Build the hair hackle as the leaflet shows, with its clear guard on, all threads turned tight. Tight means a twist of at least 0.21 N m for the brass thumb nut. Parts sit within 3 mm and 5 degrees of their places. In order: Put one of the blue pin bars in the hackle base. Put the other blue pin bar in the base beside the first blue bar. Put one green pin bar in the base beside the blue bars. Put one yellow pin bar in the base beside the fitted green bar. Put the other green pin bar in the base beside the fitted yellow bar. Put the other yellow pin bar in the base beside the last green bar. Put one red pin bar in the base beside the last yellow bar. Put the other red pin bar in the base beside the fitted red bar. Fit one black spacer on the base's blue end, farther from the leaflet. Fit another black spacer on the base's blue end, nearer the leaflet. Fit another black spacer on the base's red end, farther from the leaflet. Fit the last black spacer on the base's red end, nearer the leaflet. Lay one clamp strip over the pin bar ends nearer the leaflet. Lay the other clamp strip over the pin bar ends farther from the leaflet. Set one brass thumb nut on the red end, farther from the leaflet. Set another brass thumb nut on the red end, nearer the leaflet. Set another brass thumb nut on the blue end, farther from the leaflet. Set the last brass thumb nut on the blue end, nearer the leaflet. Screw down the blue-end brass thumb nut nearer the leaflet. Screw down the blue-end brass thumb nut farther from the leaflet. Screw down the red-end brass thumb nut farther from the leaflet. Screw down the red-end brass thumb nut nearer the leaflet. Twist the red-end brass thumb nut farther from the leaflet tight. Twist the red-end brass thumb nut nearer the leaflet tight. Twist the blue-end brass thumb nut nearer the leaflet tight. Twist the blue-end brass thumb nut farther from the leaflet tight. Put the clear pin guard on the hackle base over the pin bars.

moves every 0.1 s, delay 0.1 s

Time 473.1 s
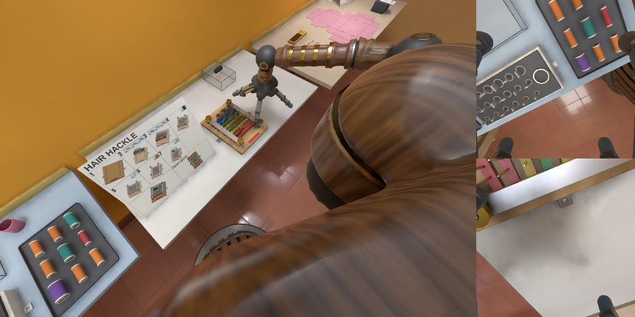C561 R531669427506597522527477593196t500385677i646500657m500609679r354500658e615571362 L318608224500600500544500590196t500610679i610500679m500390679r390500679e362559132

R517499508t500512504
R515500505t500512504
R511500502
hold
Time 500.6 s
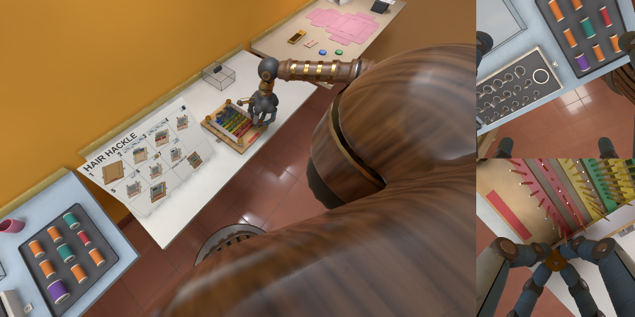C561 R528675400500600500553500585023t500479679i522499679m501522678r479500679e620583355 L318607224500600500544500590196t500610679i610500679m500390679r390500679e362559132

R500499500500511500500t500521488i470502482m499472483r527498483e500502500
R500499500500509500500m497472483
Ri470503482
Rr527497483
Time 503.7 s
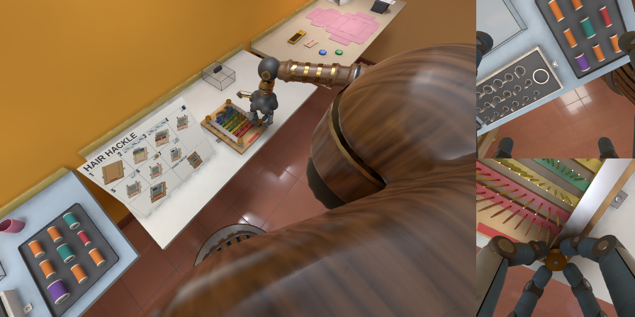C561 R528675400500600500584500555029t500476679i525497679m504524678r477503678e620587354 L318607224500600500544500590196t500610679i610500679m500390679r390500679e362559132

Ri504503501m497504501
Rt500499500i501502500
Rr499499500
hold
hold
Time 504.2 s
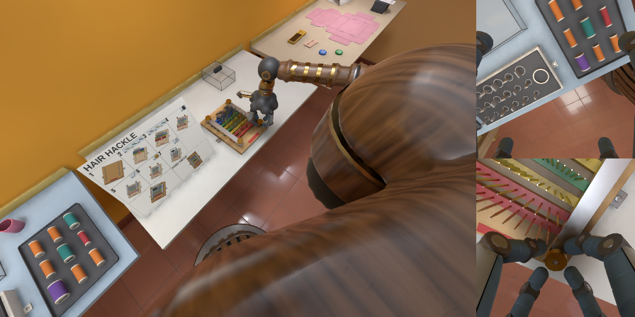C561 R528675400500600500584500555038t500471679i529500679m501529679r471500678e620587354 L318607224500600500544500590196t500610679i610500679m500390679r390500679e362559132

hold
R500499500
R500496500
R501494499
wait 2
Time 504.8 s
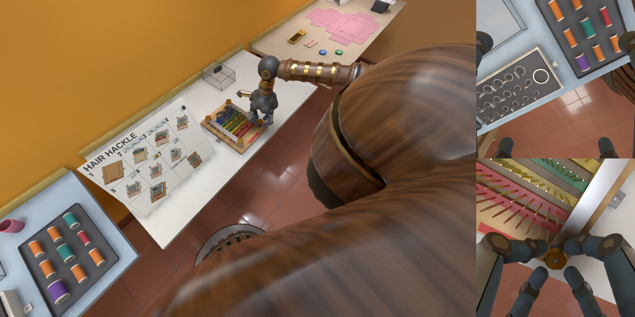C561 R528674400500600500584500555038t500471679i529500679m501529679r471500678e620586354 L318607224500600500544500590196t500610679i610500679m500390679r390500679e362559132

hold
R500492500
R499484499500499500500
R494476494500497500500e500484505
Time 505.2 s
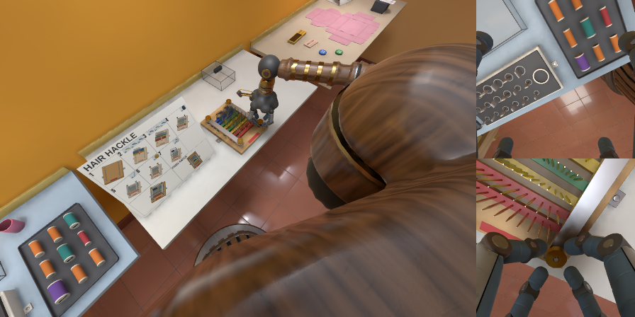C561 R528673400500600500584500555038t500471679i529500679m501529679r471500678e620586354 L318607224500600500544500590196t500610679i610500679m500390679r390500679e362559132

R486472489500493500500
R476478482500488500500
R468488475500484500500
R468496471500482500500e481498517
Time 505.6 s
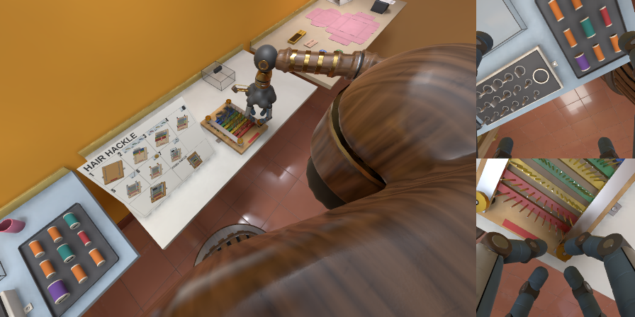C561 R522662395500600500577500564038t500471679i529500679m501529679r471500678e618580358 L318607224500600500544500590196t500610679i610500679m500390679r390500679e362559132

R471499468500482500500e481498516
R475501464500482501500e485500512
R479503463499483501500
R484511468499486500500
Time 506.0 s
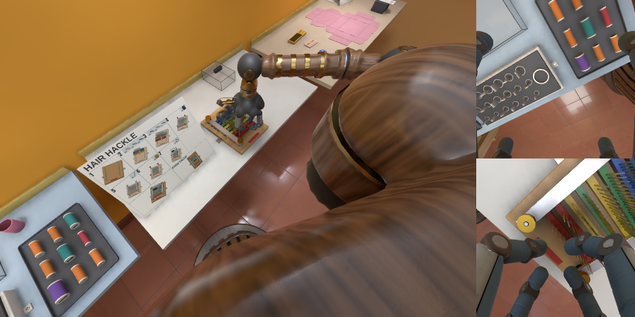C561 R509662381500600501556499583038t500471679i529500679m501529679r471500678e611579364 L318608224500600500544500590196t500610679i610500679m500390679r390500679e362559132

R489519476500490500500
R495519487500495501500
R499514495499498501500
R501507499
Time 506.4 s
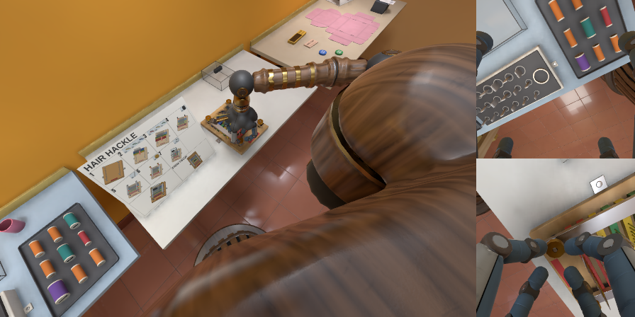C561 R503668370500600501543499590038t500471679i529500679m501529679r471500678e606584366 L318608224500600500544500590196t500610679i610500679m500390679r390500679e362559132

hold
hold
R501505500
R502511501
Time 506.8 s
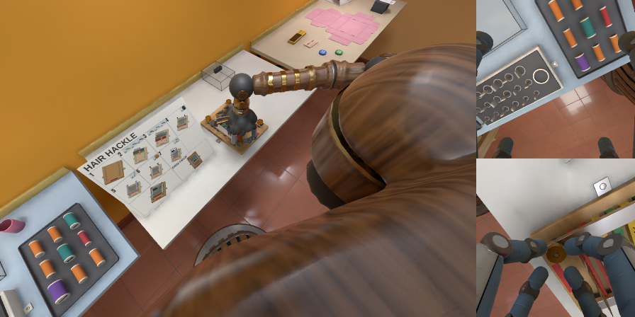C561 R503670370500600500542500591038t500471679i529500679m501529679r471500678e606586366 L318608224500600500544500590196t500610679i610500679m500390679r390500679e362559132

R502511501e497502501
R501509500e497500502
R501505499e498503500
R501501499
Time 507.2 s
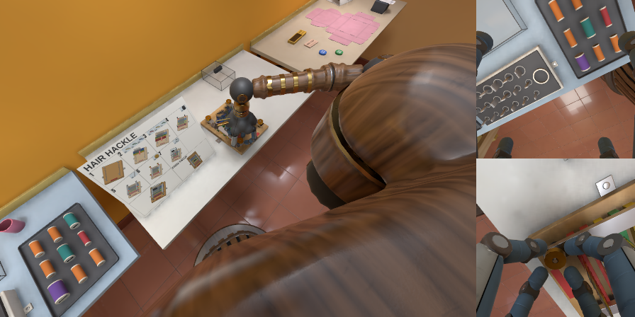C561 R503675371500600500542500591038t500471679i529500679m501529679r471500678e606587366 L318607224500600500544500590196t500610679i610500679m500390679r390500679e362559132

hold
hold
Rt500504501i495500500m499495500r504500501
hold
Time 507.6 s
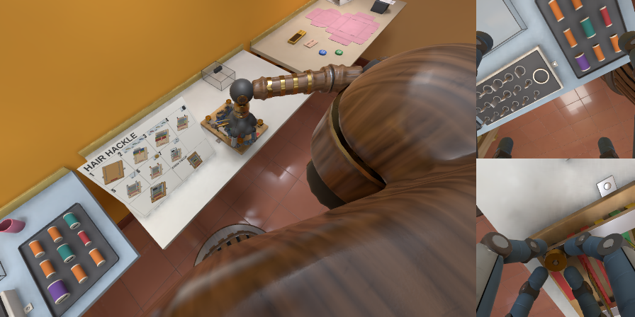C561 R503675371500600500542500591038t500472679i529500679m501529679r471500678e606588366 L318608224500600500544500590196t500610679i610500679m500390679r390500679e362559132

Rt500505500i495500500m500494500r505500500
Rt500506500i494500500m500494500r506500500
Rt500506500i494500500m500494500r506500500
Rt500501500i497500500m500499500r506500500
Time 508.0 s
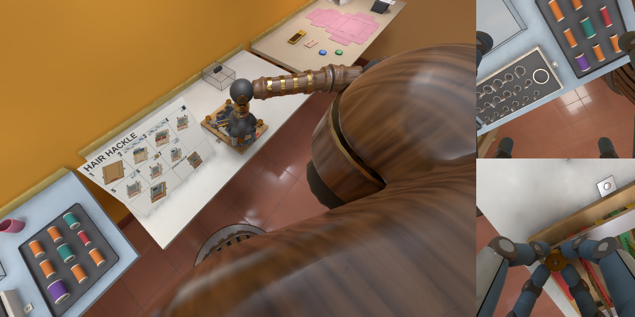C561 R503675371500600500542500591027t500477680i523500680m500523680r477500680e606588366 L318608224500600500544500590196t500610679i610500679m500390679r390500679e362559132

Rt500505497i493500496m500492496r507500496
Rt500513492i482500489m500481489r518500489
Rt500520488i472500482m500472482r527500482
Rt500521487i471500481m500471481r528500481
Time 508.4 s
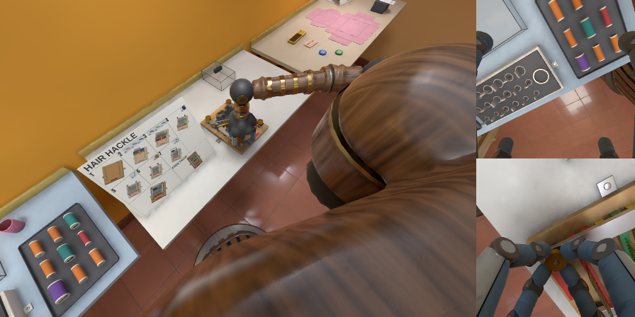C561 R503675371500600500542500591024t500479679i522500679m500522679r479500679e606588366 L318608224500600500544500590196t500610679i610500679m500390679r390500679e362559132

Rt500520488i472500482r528500482
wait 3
R501499500500502500500
R501499500500506500500
R501499500500509500500
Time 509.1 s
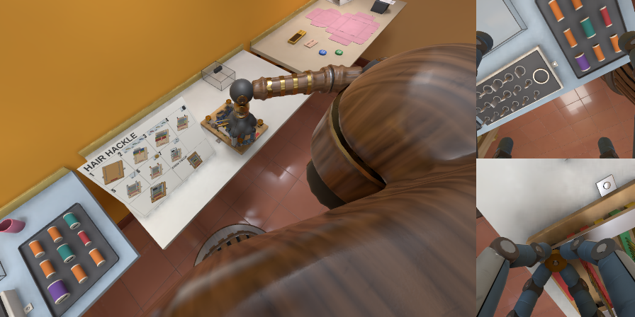C561 R503676370500600500545500589023t500479679i521500678m500521678r479501678e606588366 L318608224500600500544500590196t500610679i610500679m500390679r390500679e362559132

R501499500501511500500
R501499500501511500500
R501499500500511500500m497472483r527497483
R501499500500509500500
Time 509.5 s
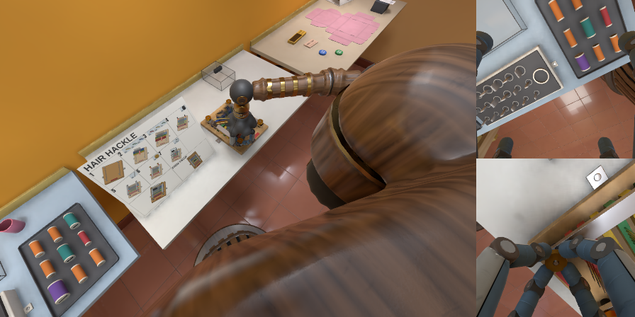C561 R503676370500600500558500581022t500479679i521497678m503521678r480503678e606591365 L318608224500600500544500590196t500610679i610500679m500390679r390500679e362559132

Ri472505483m495472483r526495484
hold
Ri472506482m494472482r526494483
hold
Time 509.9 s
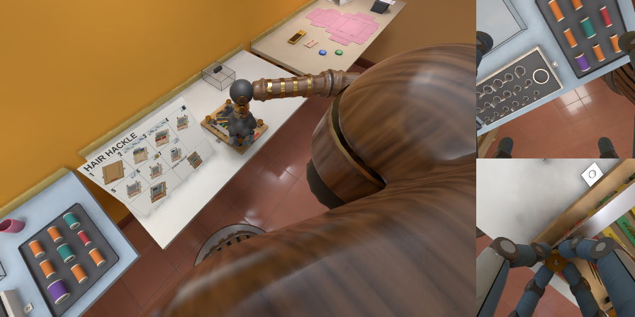C561 R503676370500600500563500578022t500479679i521497678m503521678r480503678e606592364 L318608224500600500544500590196t500610679i610500679m500390679r390500679e362559132

R501499500500503500500i472506482m493472482r526493483
R501499500500506500500
R501499500500508500500e499500501
R501499500500510500500i472507482r526492483
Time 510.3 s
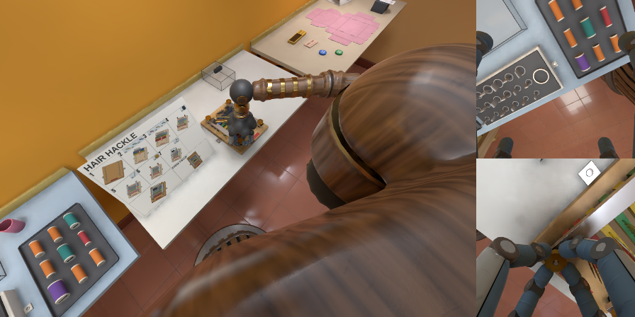C561 R503676370500600500567500575023t500479679i521498678m503521678r480503678e606593364 L318608224500600500544500590196t500610679i610500679m500390679r390500679e362559132

R501499500500508500500
hold
Rt501520488i472508482m492472482r526491483
hold
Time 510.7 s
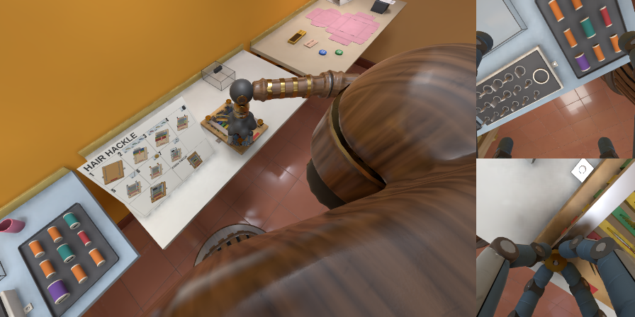C561 R503675370500600500572500569023t500479679i521498678m503521678r480502678e606593364 L318607224500600500544500590196t500610679i610500679m500390679r390500679e362559132

hold
R501499500500506500500
R501499500500510500500t501520488i472509482r526491483
R501499500500510500500
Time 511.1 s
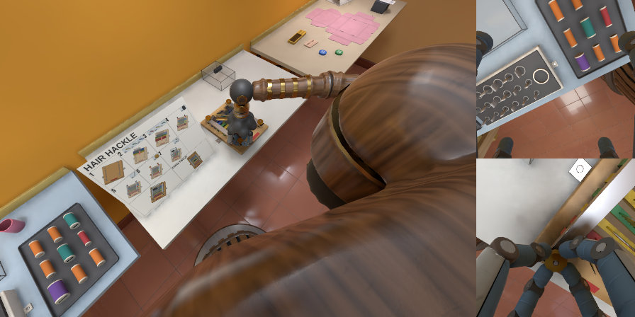C561 R503675370500600500575500566023t500479679i521498678m502521678r479502678e607594363 L318607224500600500544500590196t500610679i610500679m500390679r390500679e362559132

R501499500500509500500
R501499500500506500500t501520488i472510482m491472482r526490483
hold
hold
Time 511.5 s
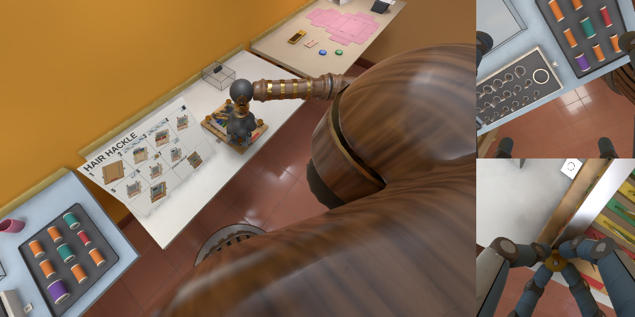C561 R503675370500600500581500559023t500479679i521498678m502521678r479502678e607596363 L318607224500600500544500590196t500610679i610500679m500390679r390500679e362559132

Rt501510494i485504492m496485492r514496492
Rt500499500i499500500m500499500r501500500
Ri501500500m500501500r499500500
R501499500t500499500i502501500m500502500r499500500
Rt500499499i502501499m499502499r499499499
Rt500498499i502501499m499502499r498499499
